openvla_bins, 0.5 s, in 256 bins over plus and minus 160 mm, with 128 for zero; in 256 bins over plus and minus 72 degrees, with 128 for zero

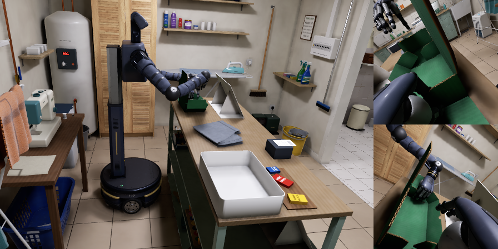R 86 -250 2090, -16 79 59, 4 -59 80, 96, tips 15 -13 123, 21 105 125, 4 106 126, -12 107 122, -28 105 102. L -6 -207 2380, -20 97 15, -27 -20 94, 0, tips 18 -41 124, 21 -53 126, 5 -54 125, -13 -47 121, -27 -49 109. Base. Camera 769, 7 -92 -40

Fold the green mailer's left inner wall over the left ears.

175 158 96 126 165 169 255 128 128 128 128 128 128 128 128 128 128 128 128 128 128 128 128 128 128 128 128 128 1 128 128 128 128 128 128 128 128 128 128 128 128 128 128 128 128 128 128
